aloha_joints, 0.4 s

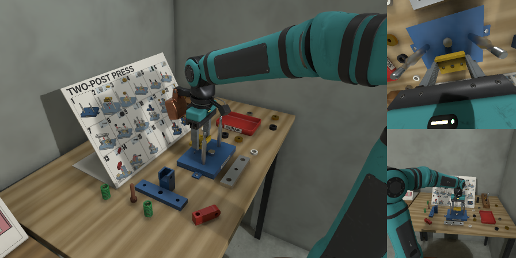R joints 45 -10 122 0 68 -29, 394 -328 64, 0 0 -100, 27 96 0, 63. Camera 245 383 530, 20 -84 -51, -97 -24 1
[0.778, -0.176, 2.132, 0.001, 1.185, -0.503, 0.58]

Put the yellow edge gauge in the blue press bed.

[0.775, -0.171, 2.137, -0.005, 1.181, -0.505, 0.48]
